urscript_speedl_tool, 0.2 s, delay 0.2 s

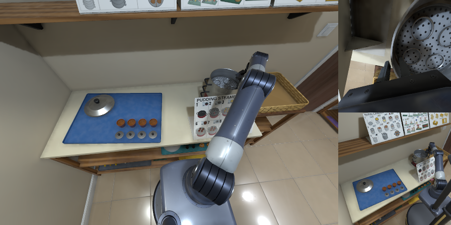R 483 607 629, -1 100 0, -59 -1 81, 26. Base. Head -6 54. Camera 1593, 0 81 58, 100 0 0

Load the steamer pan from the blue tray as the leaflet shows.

speedl(in_tool([0.063, 0.041, -0.130, 0.00, 0.00, 0.18]), a=5)
rq_move(102)
set_base([0.000, 0.000, 0.00])
set_head([0.00, 0.00])
